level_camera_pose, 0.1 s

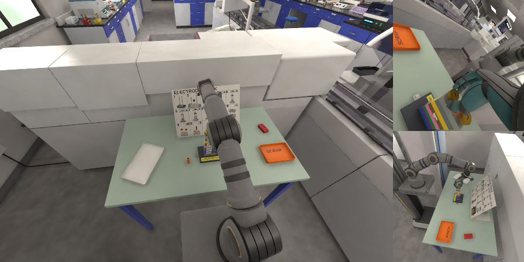R 100 553 502, 1 100 0, 44 0 -90, 26, tips 13 20 104, 21 59 105, 6 59 105. Base. Head -8 48. Camera 761, 0 74 67, 100 0 0
R525638376501600500544500410026t500500500i500500500m500500500 B500500500 E500500

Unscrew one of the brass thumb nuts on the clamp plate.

R525638376500600500545500411021t500504500i499495500m500496500
